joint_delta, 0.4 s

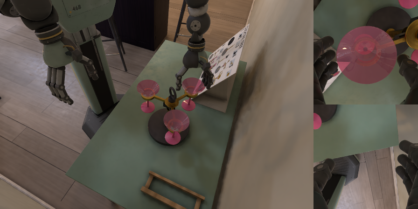R joints 143 52 -120 136 -75 16 -115, 441 -241 353, 27 0 -96, 25 -97 7, 102, tips 0 -61 145, 23 59 147, 0 59 147, -23 58 147. L joints 112 30 -118 97 -57 7 -144, 620 120 230, 25 -16 -96, -53 -85 1, 100, tips 0 61 145, 23 -57 147, 0 -57 147, -23 -55 146. Torso joints 766. Base. Camera 869 -332 761, -42 42 -80, 69 72 1

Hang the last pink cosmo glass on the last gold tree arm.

R500500500500500500500501t500500500i500500500m500501500r500500500 L501500500499499501499502t500499500i500498500m500498500r500496500 B500500500
